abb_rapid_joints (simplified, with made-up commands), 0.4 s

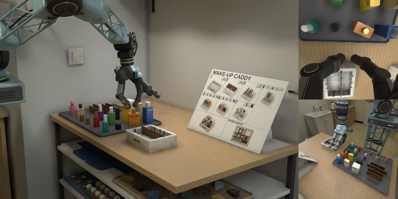R joints 70 62 75 120 -76 61 39, 622 -153 132, 9 -1 -100, 99 9 9, 11, tips 0 -18 176, 30 125 157, 0 16 178, -30 125 157. Torso joints 530. Camera -156 -1680 544, 48 85 -22, 87 -50 -1
MoveAbsJ [69.6,62.5,75.3,119.6,-75.7,61.2,39.1], v10, fine, tool0;
g_MoveTo 10.7;
Set_thumb [0.0,-18.1,175.8];
Set_index [30.3,124.6,157.2];
Set_middle [0.0,15.9,177.7];
Set_ring [-30.3,124.6,157.2];
Set_torso [530.0];

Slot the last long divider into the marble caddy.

MoveAbsJ [58.8,61.4,75.6,122.4,-76.2,60.9,52.6], v300, fine, tool0;
g_MoveTo 10.9;
Set_thumb [0.0,-17.8,175.7];
Set_index [30.3,124.5,157.3];
Set_middle [0.0,16.0,177.7];
Set_ring [-30.3,124.5,157.3];
